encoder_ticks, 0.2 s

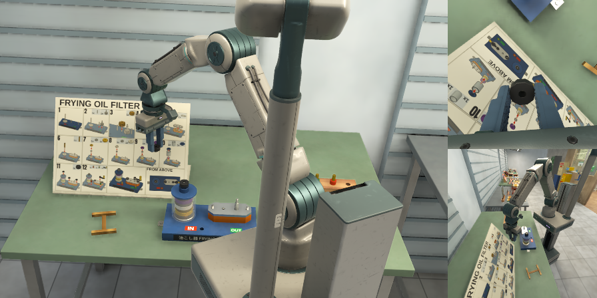R joints -15 36 5 92 -4 53 -4, 584 176 208, 0 0 -100, -44 90 0, 27. Torso joints 600. Base. Camera -710 565 1060, 76 -37 -54, -41 -91 4
1878,2456,2108,3094,2001,2646,2002,27,600,0,0,2048

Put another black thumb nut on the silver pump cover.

1877,2451,2108,3100,2001,2643,2003,19,600,-21,0,2059
